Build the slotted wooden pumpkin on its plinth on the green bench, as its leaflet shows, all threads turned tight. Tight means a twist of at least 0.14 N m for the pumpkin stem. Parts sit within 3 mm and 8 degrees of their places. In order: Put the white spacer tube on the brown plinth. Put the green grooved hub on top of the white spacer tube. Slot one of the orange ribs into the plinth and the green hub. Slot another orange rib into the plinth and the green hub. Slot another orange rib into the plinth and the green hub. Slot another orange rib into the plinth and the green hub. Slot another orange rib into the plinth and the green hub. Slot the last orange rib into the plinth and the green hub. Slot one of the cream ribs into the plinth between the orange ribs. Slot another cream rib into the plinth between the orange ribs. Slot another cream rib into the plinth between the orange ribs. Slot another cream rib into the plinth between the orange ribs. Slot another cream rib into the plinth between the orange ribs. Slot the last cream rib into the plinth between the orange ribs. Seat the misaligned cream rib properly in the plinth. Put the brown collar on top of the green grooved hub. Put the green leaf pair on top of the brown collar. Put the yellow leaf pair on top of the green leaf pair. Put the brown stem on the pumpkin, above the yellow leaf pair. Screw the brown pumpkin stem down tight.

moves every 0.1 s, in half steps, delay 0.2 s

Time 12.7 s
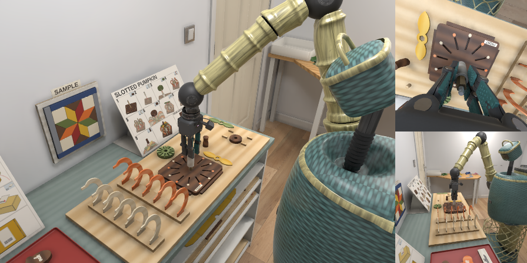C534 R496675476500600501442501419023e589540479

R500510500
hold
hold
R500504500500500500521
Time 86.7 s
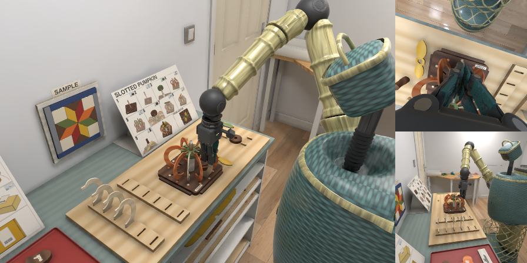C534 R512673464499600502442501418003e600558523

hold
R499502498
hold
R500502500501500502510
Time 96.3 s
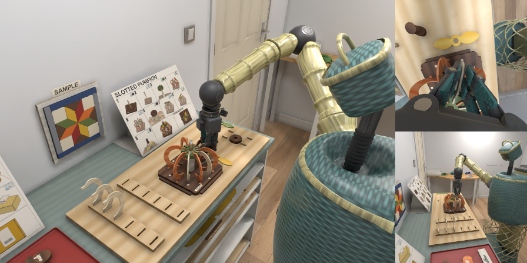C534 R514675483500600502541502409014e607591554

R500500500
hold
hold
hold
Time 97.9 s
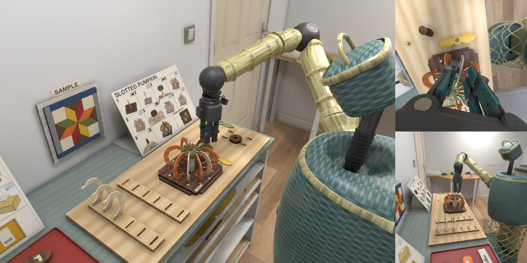C534 R512659482499600502542502409027e609587552

R412500424499482498500e388482452
R400508412500480500500e374488444
R395512408500480500500e371494438
R395512408500478500500e376502434
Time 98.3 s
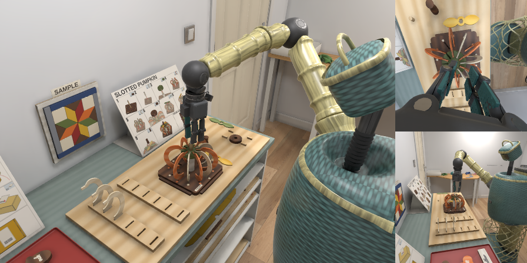C534 R497653469500600501552501415028e594581544

R394514406498478501500e380510429
R394514407499478503500e385514426
R395512408499478503500e389520421
R395512408499480503500e397524419
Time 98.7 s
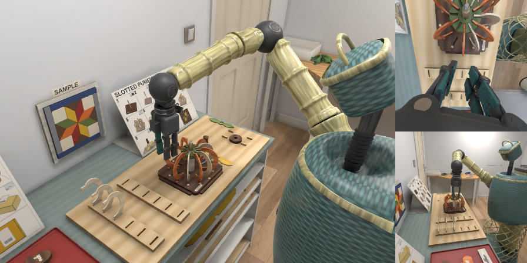C534 R474656448501600501565500424028e566581529

R397512412499480503500e402528416
R402514416499480503500e412530417
R420512431499484503500e431528429
R443512450499488503500e453522447
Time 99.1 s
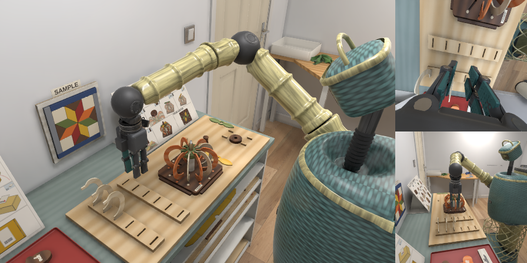C534 R451658429501600501576500436028e542586510

R468522473499492503500e472518472
R487538489499496503495e483520494
R495554499e487522505
R498560501501500502490e487524505
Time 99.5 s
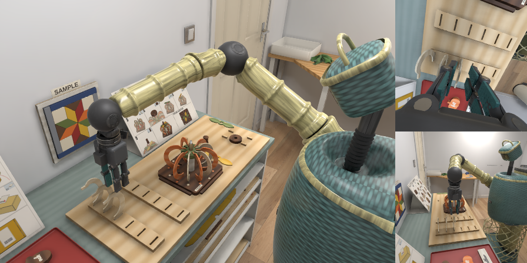C534 R440662419500600501581500442028e530592498

R502548499
R500528500500500500482
R500510500
hold
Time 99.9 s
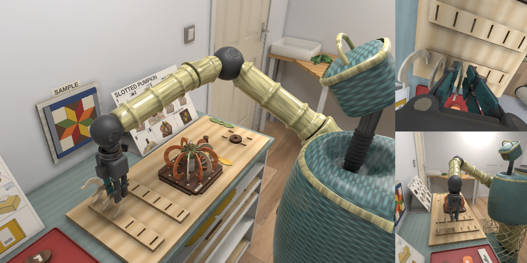C534 R440673419500600501582501442015e528596499

hold
hold
hold
R500480500
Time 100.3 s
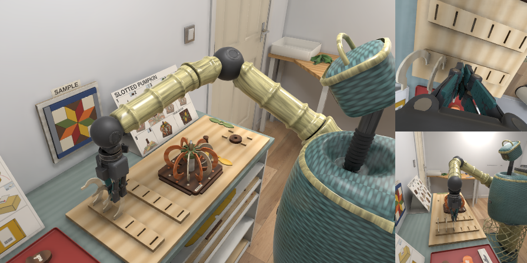C534 R440674419500600501582501442003e527597499

R501452502
R503412505e521468500
R509384511498498501500e527460503
R522374529498494501500e542454517
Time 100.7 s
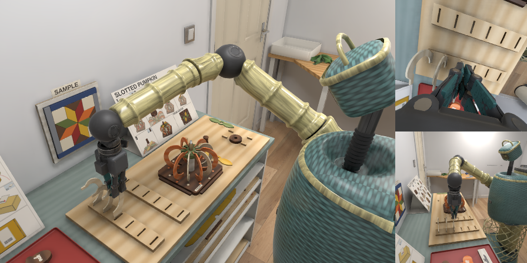C534 R440667419500600501582501442003e529594498

R536376546498492501500e554456533
R555402570497488499500e565470559
R567436591497482499500e571484581
R573470601496480498500e577500596
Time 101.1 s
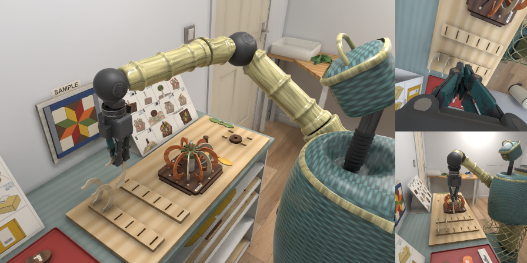C534 R446640427498600500584501446003e538585502

R577492603496480498500e578514598
R578502602497480499500e583524598
R578502602497480499500e585528594
R578502605497480499500e589530589
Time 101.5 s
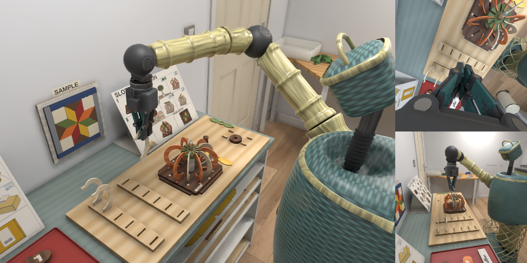C534 R462634449498600497591500459003e555584522

R578502605497480499500e592532583
R578502605497480499500e594538577
R577502603497480499500e595540572
R574504598496482500500e594540561
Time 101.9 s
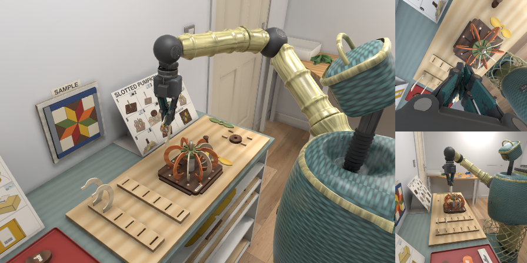C534 R479634471497600494596501473003e575590542

R569506590497482499500e586540552
R555524570499486498500e566540542
R535548549499490498500e547540533
R518578527e527542526
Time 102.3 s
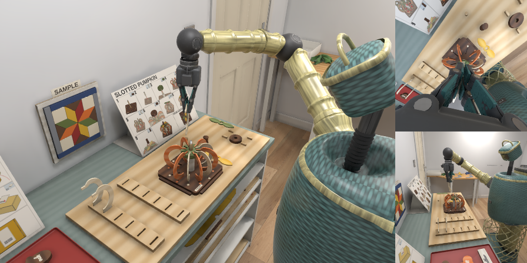C534 R495635492497600491599501487003e596599556

R507596512500498500500e510544522
R502602503e502544520
R502600499e500542516
R502580499e500532512
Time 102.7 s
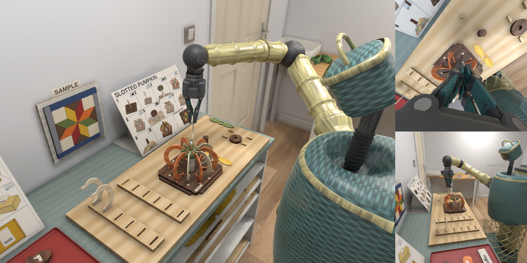C534 R498652498498600490600501490003e603608562

R499552498e498522508
R499526498
R499510498
hold
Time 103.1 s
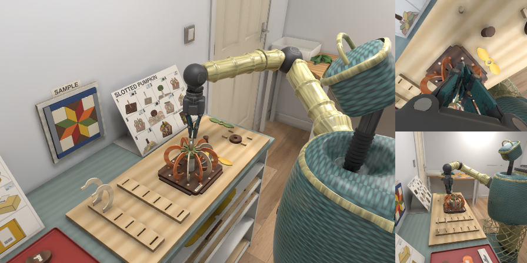C534 R498668498498600490600501490003e602616565

hold
hold
R503506498
R504512500498500501500
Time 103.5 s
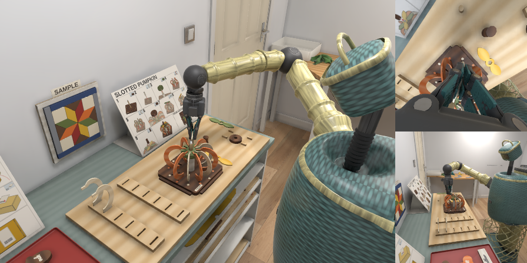C534 R498668498498600490600501490003e602616565

R503514501
R500512500
R500508500502500499500
R501502502
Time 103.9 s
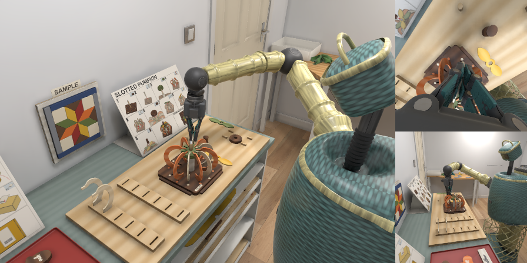C534 R499671498498599489600501490003e603617566

R502502499506500499500
R499504494511500498500
R497508488513500499500
R498508485513500499500
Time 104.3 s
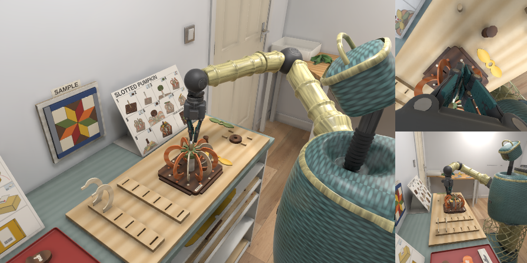C534 R499672498498600492600501490003e603617566

R500506488511500498500
R499504491506500499500
R499504494
R501504497500500500500
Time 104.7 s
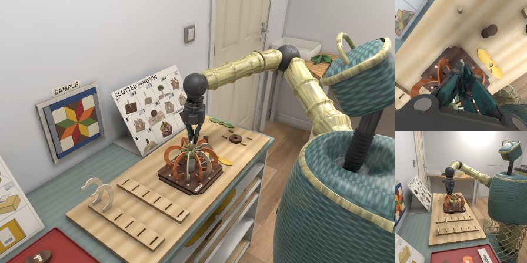C534 R499673495499600501600501490003e598613563

hold
hold
R499504498500500500510
R499504498500500500508
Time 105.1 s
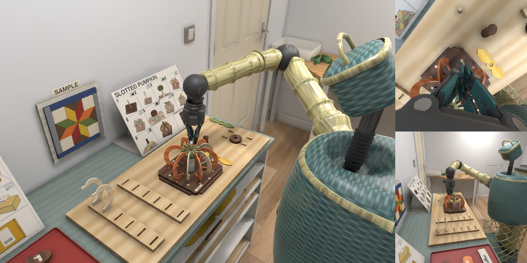C534 R499673495499600502599501490003e598612563

hold
hold
hold
hold
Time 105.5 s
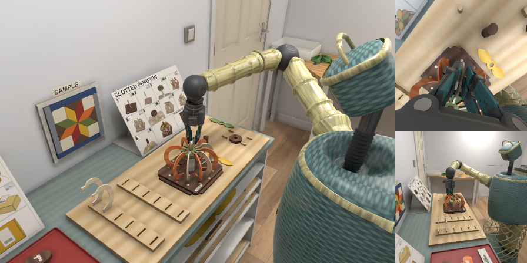C534 R499674495499600502599501490014e597612563

R500476500e503500501
R500448500500500500507
R495426496
R487418486500502500512e492464482
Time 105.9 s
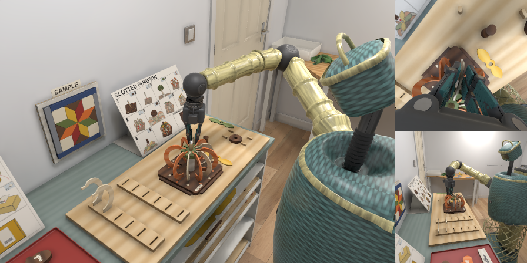C534 R499670495499600502599501490014e598613563

R471438470499506498500e468468477
R455468455499510498500e443472471
R434490434500514500500e420472459
R419502420500516500500e403476448
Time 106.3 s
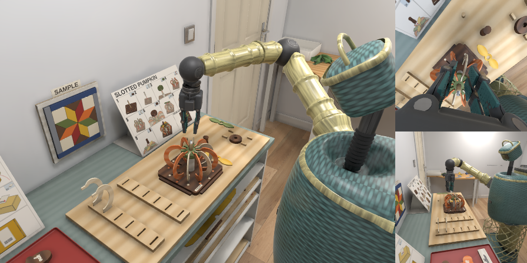C534 R494656490499600501599501487028e595605559

R411506411500518500500e395478439
R407508408498520501500e393482433
R407508408499520503500e398486428
R409508407499520503500e402488423
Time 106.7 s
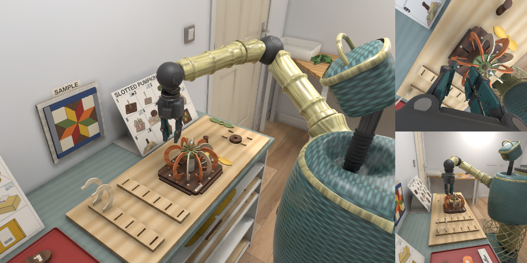C534 R477656473500600502597500474028e575600548

R409508407498520501500e404492419
R407506408498520501500e408496415
R407508408499520503500e412500408
R410508409499518503500e418504407
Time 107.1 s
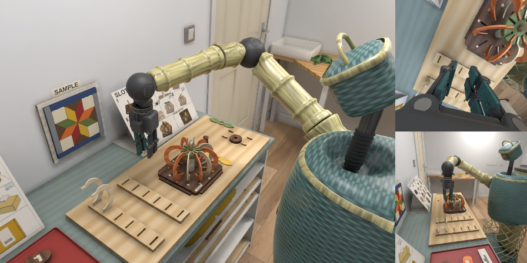C534 R456657453500600501591500460028e552597531

R416508415499518503500e423508408
R423508424499518503500e433510414
R441508442499512503500e452510433
R459508461499508503500e468508454
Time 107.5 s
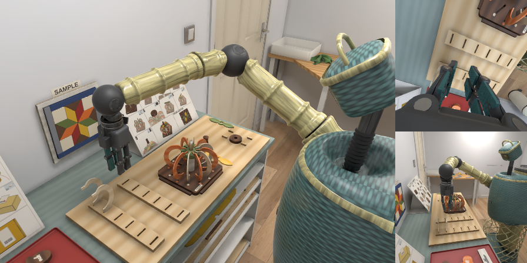C534 R437659434500600501585500447028e534598510

R479524480e481512479
R492542493501502502495e488520500
R497556499
R500558500498500501490
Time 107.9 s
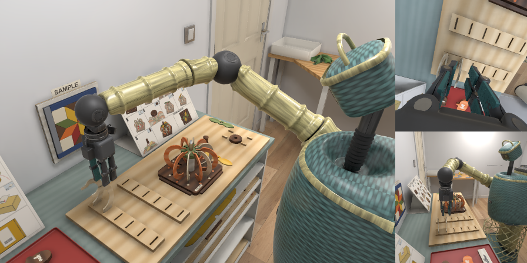C534 R430663426500600501582500443028e525600499

R502542499
R500522500500500500482
R500508500
hold
